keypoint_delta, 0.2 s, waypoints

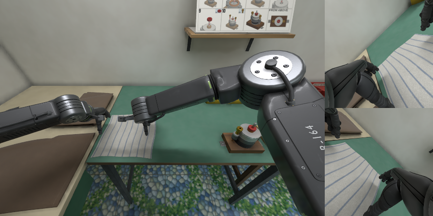R -66 412 372, 0 100 2, 0 -2 100, 81, tips 13 -9 104, 18 88 104, 3 88 105, -11 89 102, -23 85 87. L -262 412 377, 0 100 2, 0 2 -100, 81, tips 13 9 104, 18 -88 104, 3 -88 105, -11 -89 103, -24 -87 86. Base. Head 0 40. Camera 477, 0 65 76, 100 0 0

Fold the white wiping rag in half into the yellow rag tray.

R502530501500500500500500500t500500500i500499500m500500500r500500500l499503498 L502530502500500500500500500t500500500i500501500m500500500r500500500l500500500 B500500500 E500500
